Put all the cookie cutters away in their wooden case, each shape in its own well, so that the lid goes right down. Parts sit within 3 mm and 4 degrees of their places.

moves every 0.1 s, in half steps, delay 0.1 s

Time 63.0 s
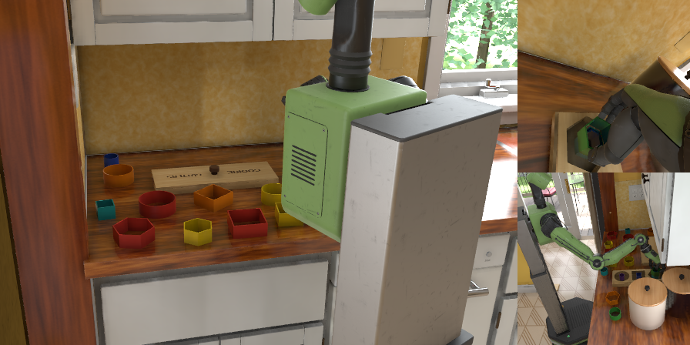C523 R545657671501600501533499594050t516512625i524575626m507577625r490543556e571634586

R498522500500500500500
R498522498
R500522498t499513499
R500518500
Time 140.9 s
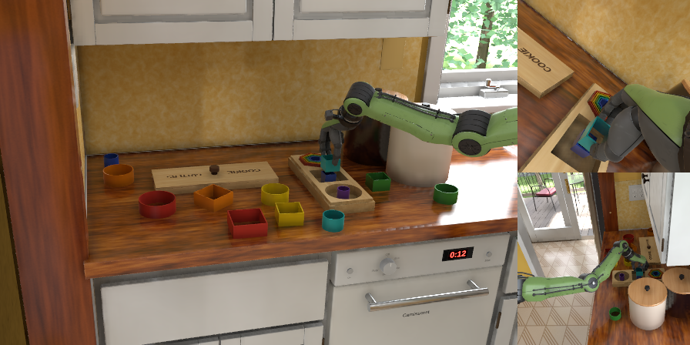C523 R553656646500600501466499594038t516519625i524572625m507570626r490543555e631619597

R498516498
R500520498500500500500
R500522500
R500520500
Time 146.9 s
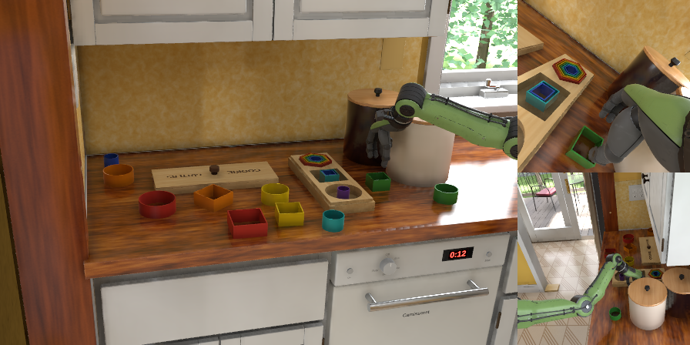C523 R587656645500600500473500596054t515513625i524581626m507581625r490540566e664623602

R503540494
R504538498
R502530500
R500522500500500500500
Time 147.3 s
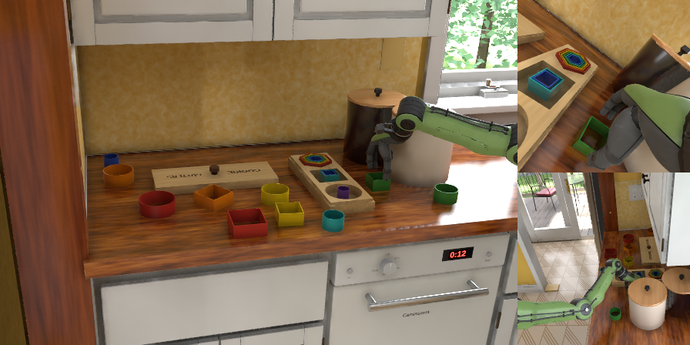C523 R588664644500600500473500596067t515506625i524587626m507588625r490540566e666626601

R498514498
R500508498500498500500
hold
hold
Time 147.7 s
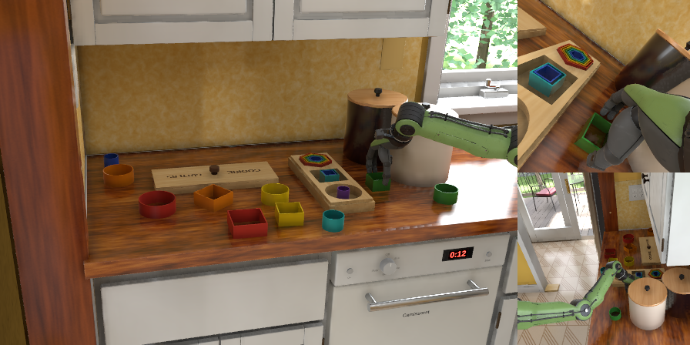C523 R587667644500600500473500596067t515506625i524587626m507588625r490540566e666627601

hold
Rt500504500i500496500m500495500
hold
Ri500496500m500495500
Rt500503500i500495500m500495500
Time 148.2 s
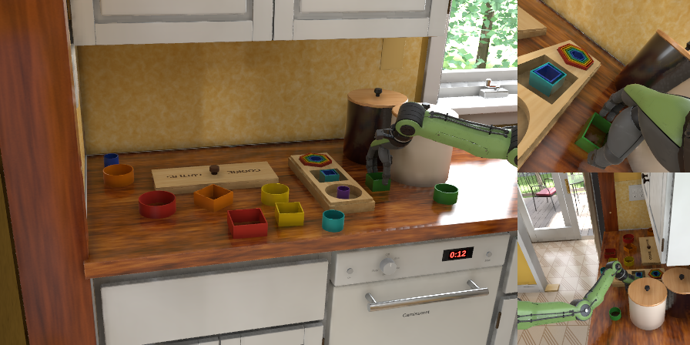C523 R587667644500600500473500596060t515509625i524584626m507584625r490540566e666627601

Rt500503500i500495500m500495500
Rt500503500i500495500m500495500
Rt500504500i500495500m500495500
Rt500504500i500495500m500495500
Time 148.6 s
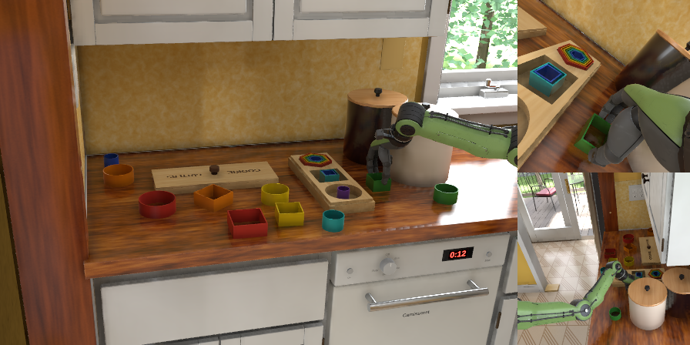C523 R587667644500600500473500596051t515512625i524578626m507578625r490540566e666627601

Rt500499500i500499500m499500500
Rt500505499i500498499m500499499
Rt500510499i499497499m500497499r500500498
Rt501513499i499495500m500495499r500500497
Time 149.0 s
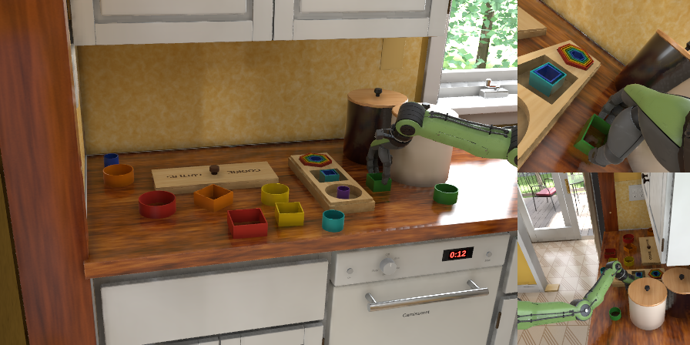C523 R587667644500600500473500596049t515512624i524577625m506576625r490540565e666627601

R500492500t501511499i499495500r500500497
R500478500500502500500t501512499i500492499m500493499r500500497
R500462500r500500497
R500450500500504500500r500500497
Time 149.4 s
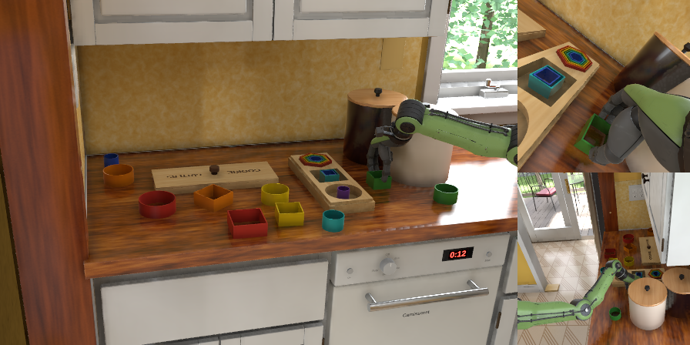C523 R587664644500600500473500596048t515513625i524576626m507576625r490540561e666627601

R500450500
R500458500r500501497
R500474500
R500488500
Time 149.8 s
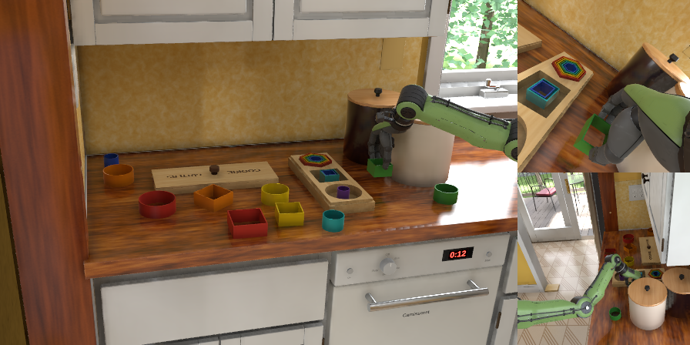C523 R587655644500600500475500597048t515513625i524576625m507576625r490541558e664624602

R500496498i499494499r500501499
hold
hold
Rr500501499 B504500499
B515500498
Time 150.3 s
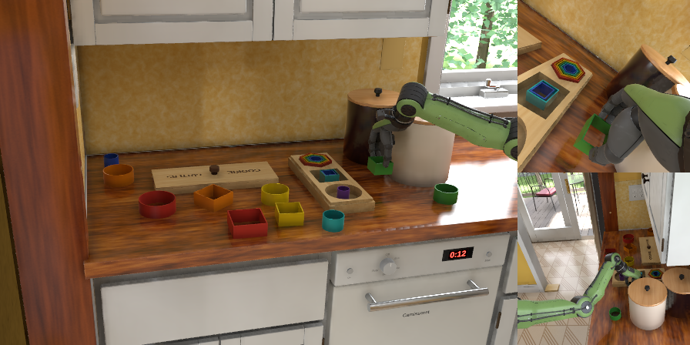C523 R587654644500600500475500597048t515513625i524576625m507576625r490542556e664623602

B531500495
B546500493
B555500491
B559499491
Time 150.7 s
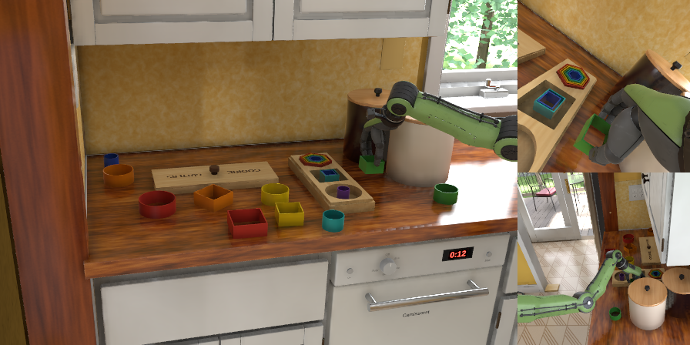C523 R579654644500600500476500597048t515513625i524576625m507576625r490543556e654623601

B556499491
B547500493
B532500497
B516500498
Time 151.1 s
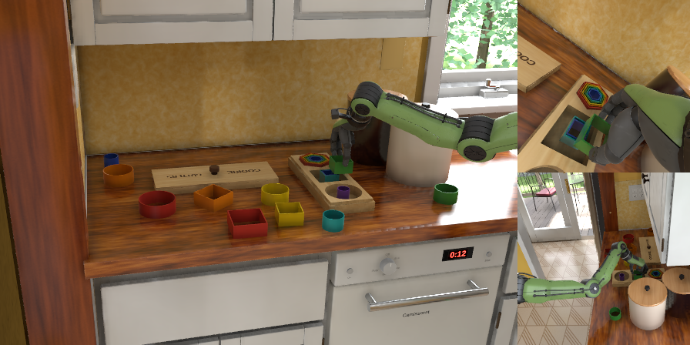C523 R558655645500600500478500598048t515513625i524576625m507576625r490543556e634623600

hold
hold
hold
hold
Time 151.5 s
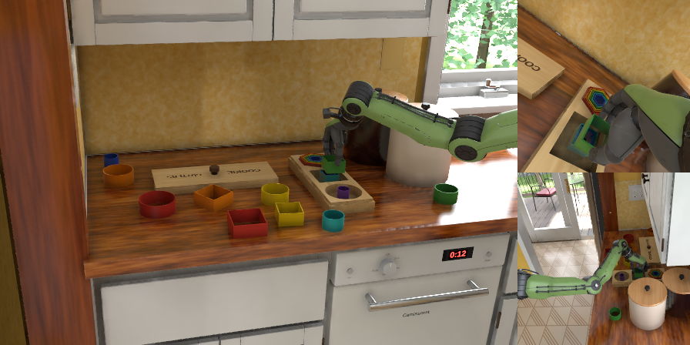C523 R556654645500600500478500598048t515513625i524576625m507576625r490543556e631623600

hold
hold
hold
R492500497500492498500
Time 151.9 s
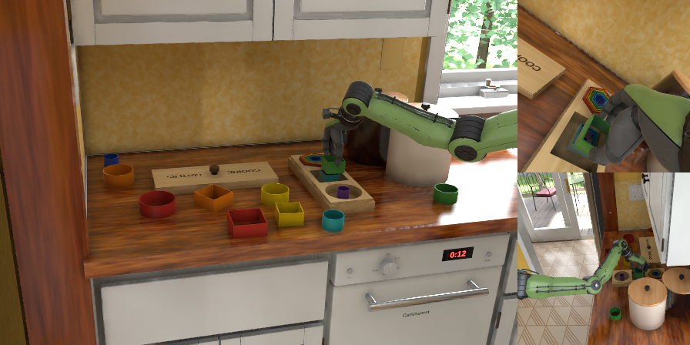C523 R555655645500600500478500598048t515513625i524576625m507576625r490543556e630623600

R481504496502484498500
R481508496502486498500t502512498m499493498
R492512499
R498516500
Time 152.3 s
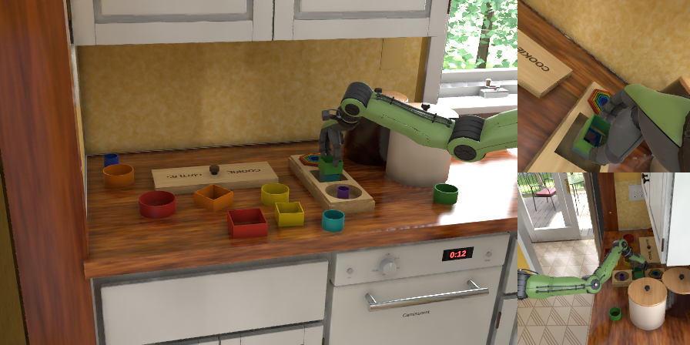C523 R553655645501600500471500596048t516513625i524576625m507575625r490543556e629623599

R502520500
R500522500500500500500
R500522500
R500522498
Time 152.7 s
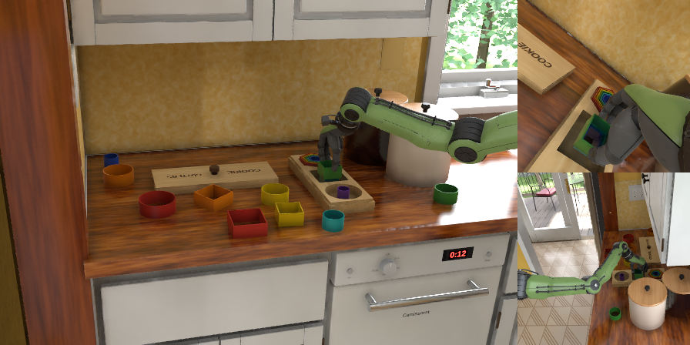C523 R553659645501600500470500595048t516513624i524576625m506575625r490543556e630624599

R500522498500500502500
R500518500
R500512500
Rt500513499m500494499
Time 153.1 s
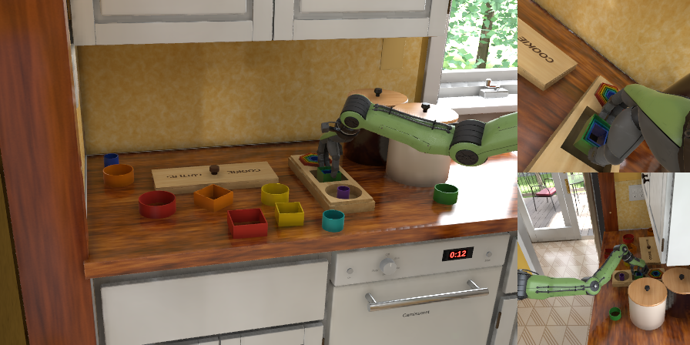C523 R553664645501600500470500595048t516513624i524576625m506575625r490543556e630625598

hold
hold
hold
hold
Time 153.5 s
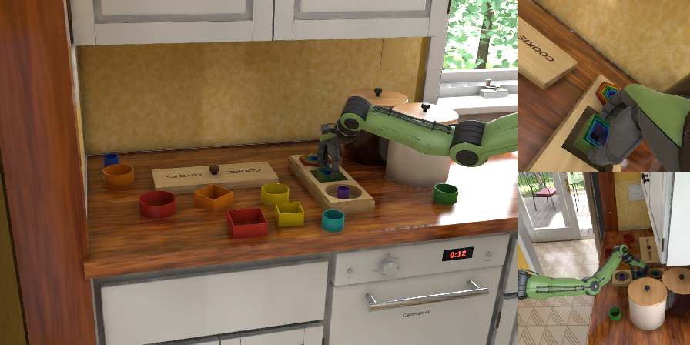C523 R552664645501600500470500595048t516513624i524576625m506575625r490543556e630626598

hold
hold
R496498498500498500500
R494496499500496500500
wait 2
R502500500t499513498
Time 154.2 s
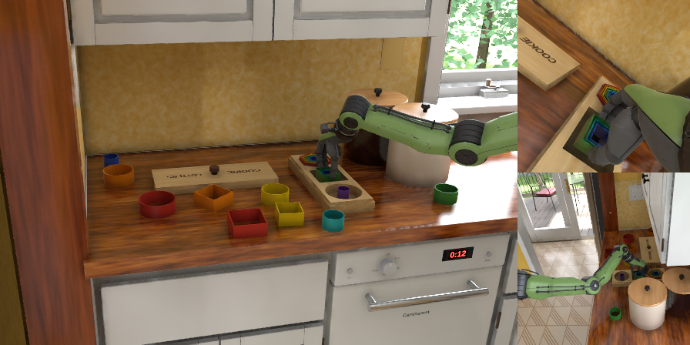C523 R552664645501600500469500595048t516513624i524576625m506575625r490543556e630625598

R502500502
R502500502
R502502502
hold
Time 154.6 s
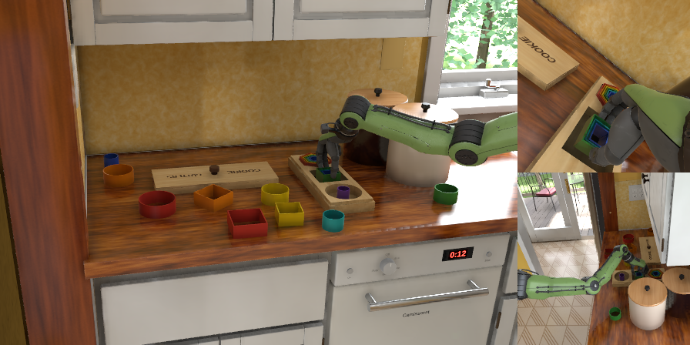C523 R552664645501600500469500595047t515513624i524576625m506575625r490543556e630625598

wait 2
Rt501512499
Rt501509500i500496500m500495499
Rt500503500i500499500m500498500
Rt500499500i500501500m500501500
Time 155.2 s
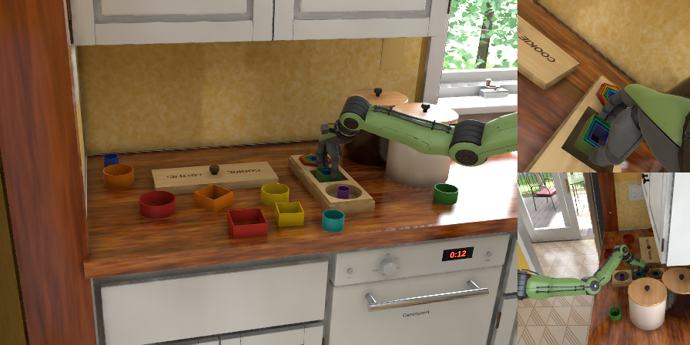C523 R552664645501600500469500595048t515512624i524576626m506575625r490543556e630625598

Rt500498500i500502500m500502500
Rt500497500i500503500m500503500
Rt500496500i500504500m500504500
Rt500496500i500508500m500508500r500498504
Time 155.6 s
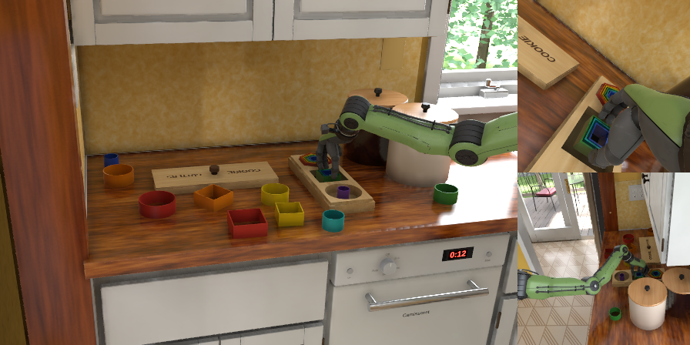C523 R552664645501600500469500595054t515510624i524579626m506578626r490543556e630625598

Rt500498500i500506500r500499505
Rr500500506
Rt500501500r500499506
R500498498
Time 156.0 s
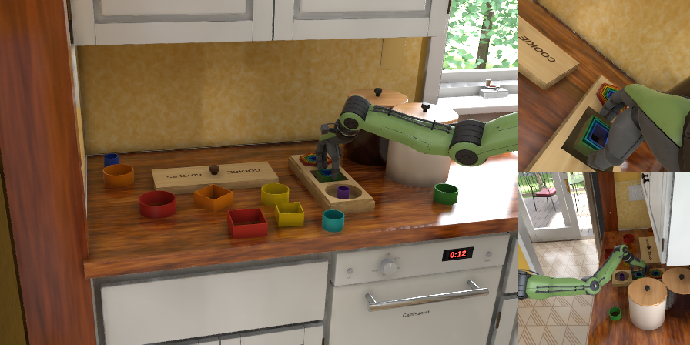C523 R552664645501600500469500595063t515507624i524585626m506585626r490542562e630625598

R500490498500500500500r500499503
R500482500
R500472500
R502466500500502500500
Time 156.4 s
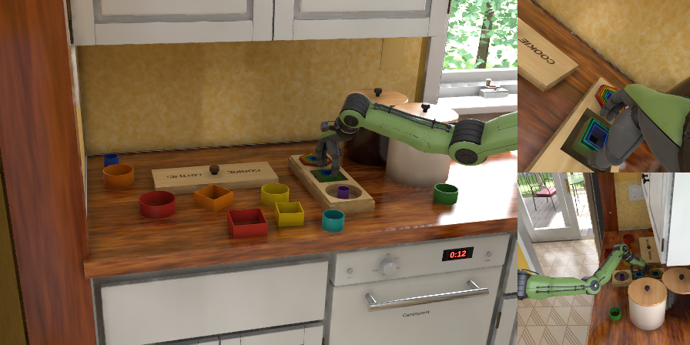C523 R552662645501600500469500595062t515508624i524585626m506585626r490540565e630625598

R511466505500508500500
R519470512500514500500
R530478519500522500500
R538486522500526500500
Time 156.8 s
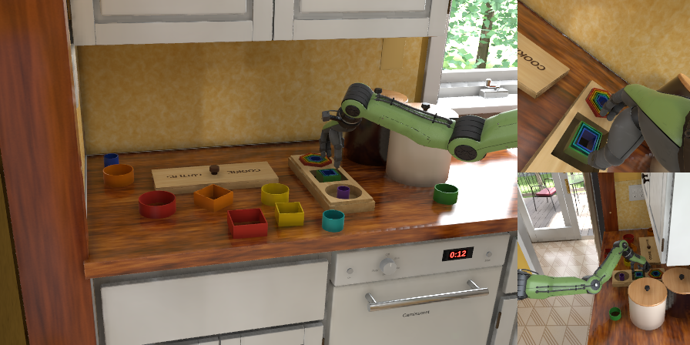C523 R554655646501600500475500597062t515508624i524585626m506585626r490540566e630623600

R543494524500530500500
R541498524500530500500
R534500519500524500500
R524500514500518500500
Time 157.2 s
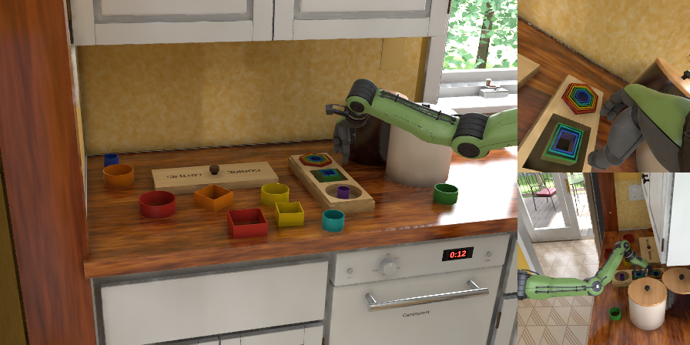C523 R563654651500600500495500600062t515508624i524585626m506585626r490540566e633622603

R513500507500510500500
hold
R502500500
hold
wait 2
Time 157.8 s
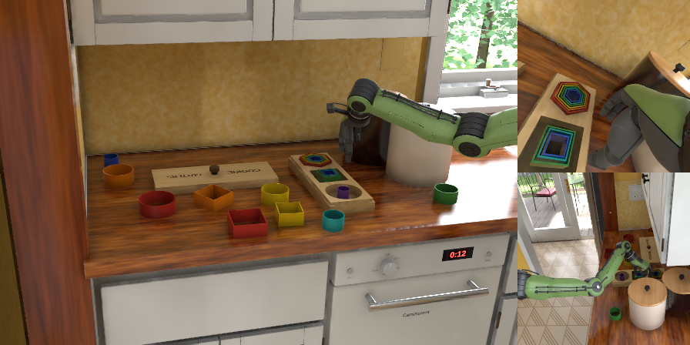C523 R565654653500600500501500600062t515508624i524585626m506585626r490540566e634622604

B500500504
B500500515
B500500532
R498498496 B500500549
R497498494 B500500562
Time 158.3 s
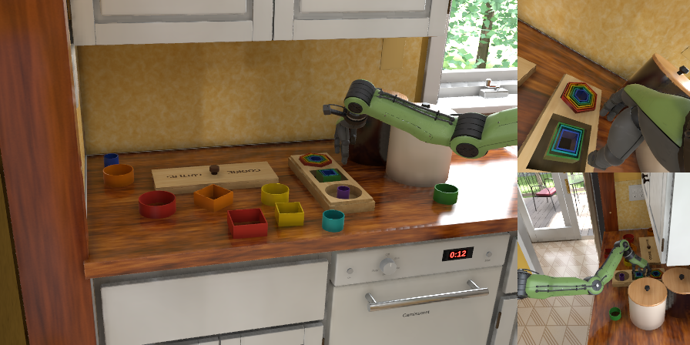C523 R560654647500600500498500600062t515508624i524585626m506585626r490541566e630622601

R497500494 B500500570
R500500496 B500500573
B500500571
B500500564
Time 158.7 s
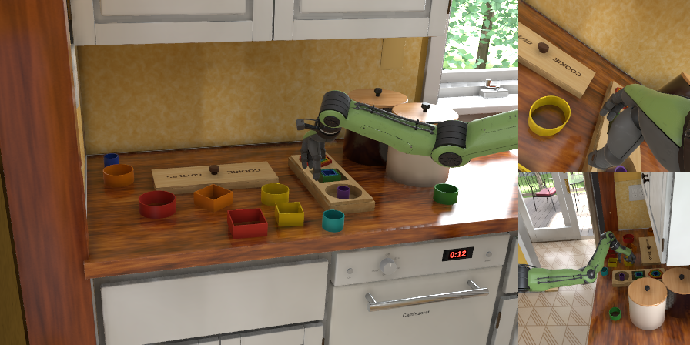C523 R535654616500600500479500598062t515508624i524585626m506585626r490541566e614622585

B500500553
B500500539
R500500504 B500500522
hold
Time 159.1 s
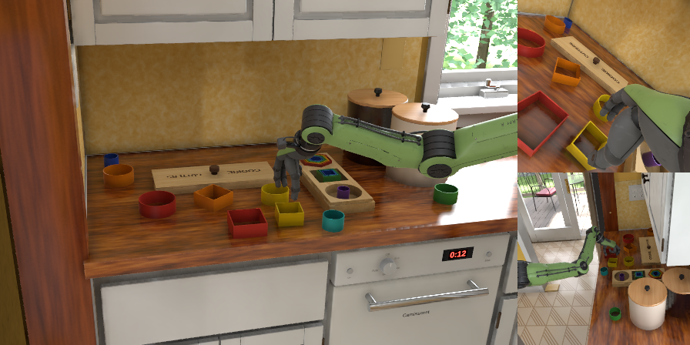C523 R520654588500600500463500593062t515508624i524585626m506585626r490541566e603622570

R501500506
R500498502
hold
hold
